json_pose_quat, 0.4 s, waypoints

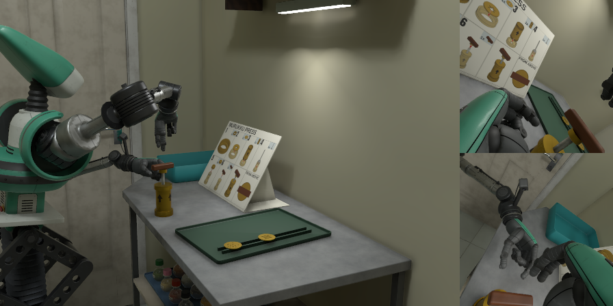R 421 -106 1097, 0 0 -100, 34 94 0, 41, tips 15 19 124, 23 75 125, 7 75 126, -10 40 66, -22 39 59. L 436 -32 985, -21 -97 -14, -98 21 0, 25, tips 15 -20 125, 15 -75 126, 6 -44 74, -9 -40 66, -21 -39 60. Base. Camera -328 -1587 1424, 56 80 -21, 82 -57 0
{"right": {"position": [0.421, -0.106, 1.097], "rotation": [0.000, -0.174, -0.985, -0.001], "gripper": 0.041, "thumb": [0.015, 0.019, 0.124], "index": [0.023, 0.075, 0.125], "middle": [0.007, 0.075, 0.126], "ring": [-0.010, 0.040, 0.066], "little": [-0.022, 0.039, 0.059]}, "left": {"position": [0.436, -0.032, 0.985], "rotation": [0.510, 0.475, -0.588, 0.411], "gripper": 0.025, "thumb": [0.015, -0.020, 0.125], "index": [0.015, -0.075, 0.126], "middle": [0.006, -0.044, 0.074], "ring": [-0.009, -0.040, 0.066], "little": [-0.021, -0.039, 0.060]}, "base": [0.000, 0.000, 0.000]}

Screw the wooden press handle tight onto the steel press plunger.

{"done": true}
